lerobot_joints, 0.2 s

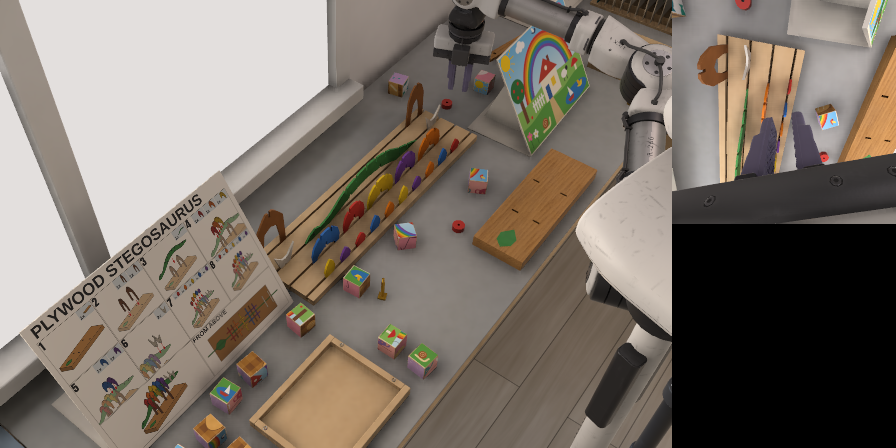R joints 58 110 -88 79 109 -96 75, 792 -158 192, -1 0 -100, -79 -62 0, 18. Torso joints 529. Base. Camera -103 800 1232, 53 -38 -75, -59 -81 -1
{"j1.pos": 57.6, "j2.pos": 109.7, "j3.pos": -88.2, "j4.pos": 79.4, "j5.pos": 109.4, "j6.pos": -95.6, "j7.pos": 74.9, "grip.pos": 16, "t1.pos": 528.6, "forward.pos": 0.0, "left.pos": 0.0, "turn_left.pos": 0.0}

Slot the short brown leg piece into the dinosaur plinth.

{"j1.pos": 47.7, "j2.pos": 108.0, "j3.pos": -92.5, "j4.pos": 65.1, "j5.pos": 107.4, "j6.pos": -95.4, "j7.pos": 80.8, "grip.pos": 16, "t1.pos": 528.2, "forward.pos": -0.2, "left.pos": -0.1, "turn_left.pos": 0.0}
